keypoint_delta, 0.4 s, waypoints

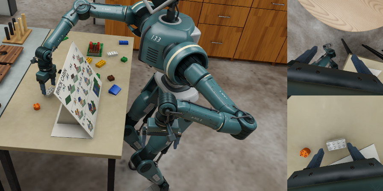R -406 997 1188, 0 100 -1, 32 1 95, 76. L 142 844 718, 1 100 0, -100 1 -1, 110. Base. Camera 1802, 6 64 76, 100 -10 0

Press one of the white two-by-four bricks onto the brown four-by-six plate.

R500504503503499507498499494 L500500500 B500500500
